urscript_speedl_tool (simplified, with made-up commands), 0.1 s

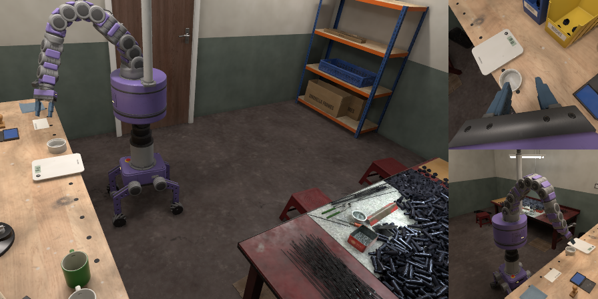R -841 811 1461, 4 80 -60, -100 -1 -8, 50. Base. Camera 1241, 6 53 84, 99 -10 0

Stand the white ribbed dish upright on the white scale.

speedl(in_tool([-0.010, -0.036, 0.233, 0.33, -0.41, -0.17]), a=5)
rq_move(131)
set_base([0.000, 0.000, 0.00])
